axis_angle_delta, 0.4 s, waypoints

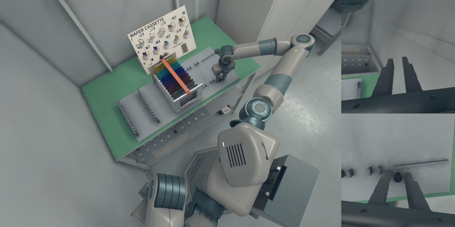R 326 -518 882, -1 0 -100, -64 -77 1, 33. L 248 285 1304, 24 37 -90, 6 92 39, 20. Base. Camera 147 148 1948, 29 -25 -92, -83 -54 -12

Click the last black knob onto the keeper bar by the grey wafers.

right position: -0.1 0.0 0.0; rotation: 0.70 0.72 0.00 0.1; gripper: 0.0
left position: 0.0 0.0 0.0
base: 0.0 0.0 0.0
